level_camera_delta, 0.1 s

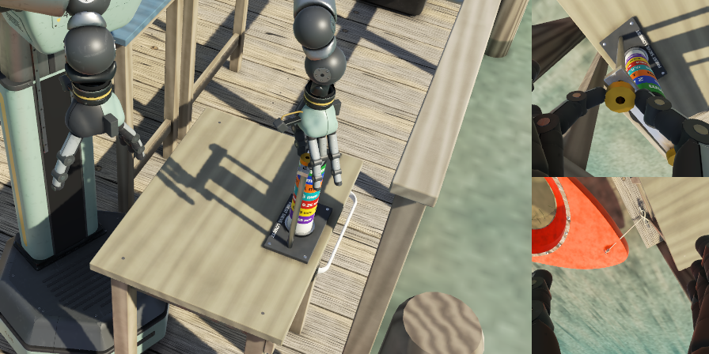R -186 902 928, 0 100 0, 72 0 69, 126, tips 0 -75 145, 23 74 147, 0 74 147, -23 74 147. L 204 1037 1136, 1 100 0, -47 0 88, 24, tips 0 21 145, 23 -77 145, 0 -20 146, -23 -85 143. Base. Camera 1334, 8 70 71, 99 -11 0

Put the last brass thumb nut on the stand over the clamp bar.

R500500500 L501507500500500500485t500494498i500500500m500510497r500495497 B500500500
